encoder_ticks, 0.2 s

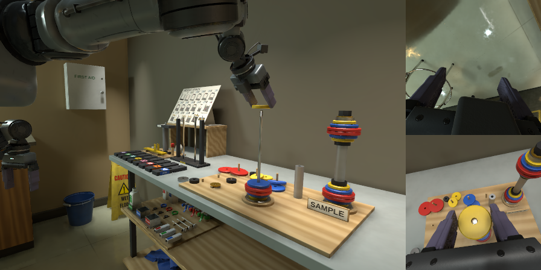R joints 98 119 -79 120 -71 -23 -56, 329 -685 331, 54 -46 -70, -65 -76 0, 57. L joints -21 7 -18 131 -1 -109 20, 278 160 22, 0 0 -100, 0 -100 0, 94. Torso joints 484. Base. Camera -391 -611 309, 98 15 -12, 16 -99 1
3167,3407,1147,3415,1235,1787,1412,57,1809,2127,1840,3544,2039,804,2278,94,484,0,0,2048

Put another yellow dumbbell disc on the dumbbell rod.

3133,3404,1157,3406,1250,1800,1417,47,1808,2128,1840,3541,2039,807,2279,94,485,0,0,2048
